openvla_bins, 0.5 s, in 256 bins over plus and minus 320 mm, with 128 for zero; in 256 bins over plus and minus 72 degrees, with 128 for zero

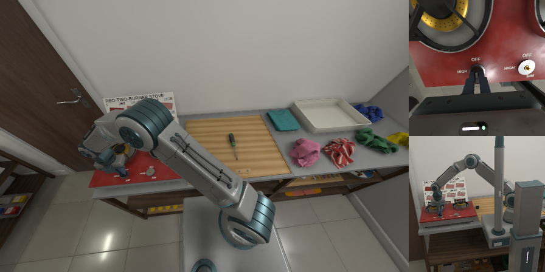R -415 179 682, 0 63 77, 99 -8 7, 11. Base. Camera 759, 0 -63 -78

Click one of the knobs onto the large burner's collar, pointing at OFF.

128 129 130 128 128 128 1 128 128 128
